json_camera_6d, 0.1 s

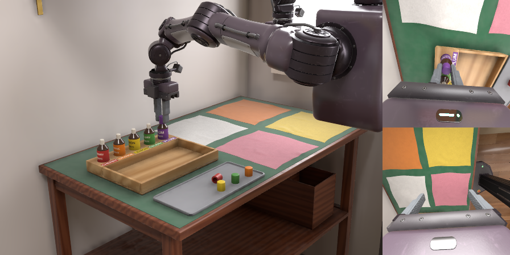R 290 -215 1628, 2 95 32, 75 20 -63, 110. L -92 -30 1606, 2 94 33, 75 20 -63, 21. Base. Camera 598, -3 -94 -33
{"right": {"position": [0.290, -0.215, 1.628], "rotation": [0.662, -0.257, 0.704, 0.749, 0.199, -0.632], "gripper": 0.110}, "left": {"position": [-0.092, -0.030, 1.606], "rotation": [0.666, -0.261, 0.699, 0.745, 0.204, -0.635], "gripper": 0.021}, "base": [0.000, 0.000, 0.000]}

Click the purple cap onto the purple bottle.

{"right": {"position": [0.290, -0.215, 1.628], "rotation": [0.662, -0.258, 0.703, 0.749, 0.199, -0.632], "gripper": 0.110}, "left": {"position": [-0.091, -0.029, 1.606], "rotation": [0.666, -0.261, 0.698, 0.745, 0.204, -0.635], "gripper": 0.012}, "base": [0.000, 0.000, 0.000]}
